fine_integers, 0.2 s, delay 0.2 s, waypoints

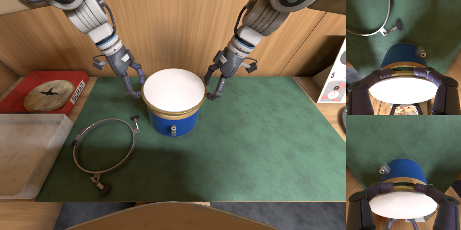R 447 -113 160, 1 34 -94, -100 4 1, 42, tips 0 -29 130, 0 30 130. L 452 107 161, -1 -34 -94, 100 -4 0, 41, tips 0 29 129, 0 -29 130. Base. Head 0 53. Camera 103 0 484, 59 0 -80, 0 -100 0
44659,-11289,16019,-19880,20749,3575,4174,0,-2882,12967,0,2952,12997,45227,10683,16058,20719,19994,-3610,4086,0,2863,12935,0,-2883,13010,0,0,0,17,9301

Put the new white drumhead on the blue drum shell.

44700,-10779,14293,-19912,20699,3601,3867,0,-2701,13067,0,2784,12988,45241,10204,14501,20769,19897,-3632,3804,0,2781,12943,0,-2731,12980,5,-18,-2,44,9295
